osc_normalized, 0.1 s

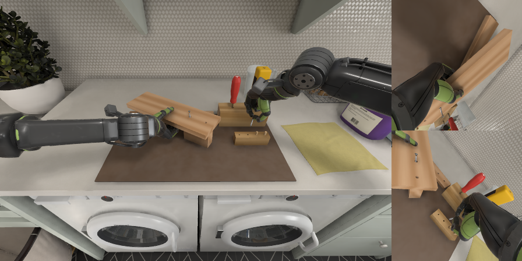R 535 -187 115, 1 -1 -100, 94 34 0, 0, tips 18 36 107, 19 53 108, 7 44 70, -10 41 62, -22 39 56. L 592 89 93, 90 -44 2, -11 -18 98, 12, tips 16 -32 125, 23 -60 125, 3 -58 124, -13 -55 121, -27 -56 109. Base. Head 0 41. Camera 109 -1 438, 75 0 -66, 0 -100 0

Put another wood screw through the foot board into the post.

[-0.006, 0.049, 0.084, 0.000, 0.000, 0.000, 0.99, 0.000, 0.000, 0.000, 0.000, 0.000, 0.000, 0.000, 0.000, 0.000, 0.000, 0.000, 0.000, 0.000, 0.000, 0.000, -0.001, -0.002, 0.001, 0.000, 0.000, 0.000, 1.00, 0.000, 0.000, 0.000, 0.000, 0.000, 0.000, 0.000, 0.000, 0.000, 0.000, 0.000, 0.000, 0.000, 0.000, 0.000, 0.000, 0.000, 0.000, 0.000, 0.000]
